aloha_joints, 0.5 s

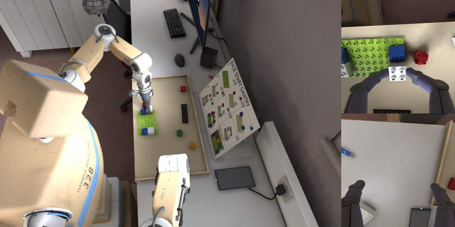R joints 105 12 -99 94 -83 12 82, 390 -123 153, 0 0 -100, 0 100 0, 126, tips 0 -74 146, 0 74 147. L joints 100 70 -115 117 -70 -8 44, 317 418 53, 6 -1 -100, 2 100 0, 30, tips 0 23 145, 0 -24 146. Torso joints 442. Base. Camera 333 -420 1110, 7 59 -80, 99 -12 -1
[1.745, 1.221, -2.003, 2.043, -1.229, -0.138, 0.776, 0.24, 0.000, 0.023, 0.145, 0.000, -0.024, 0.146, 1.836, 0.203, -1.725, 1.640, -1.450, 0.214, 1.432, 1.00, 0.000, -0.074, 0.146, 0.000, 0.074, 0.147, 0.442, 0.000, 0.000, 0.000]

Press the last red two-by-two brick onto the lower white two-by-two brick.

[1.829, 1.258, -1.944, 2.029, -1.310, -0.082, 0.720, 0.35, 0.000, 0.031, 0.146, 0.000, -0.030, 0.147, 1.836, 0.206, -1.724, 1.643, -1.450, 0.213, 1.433, 1.00, 0.000, -0.074, 0.146, 0.000, 0.074, 0.147, 0.442, 0.000, 0.000, 0.000]
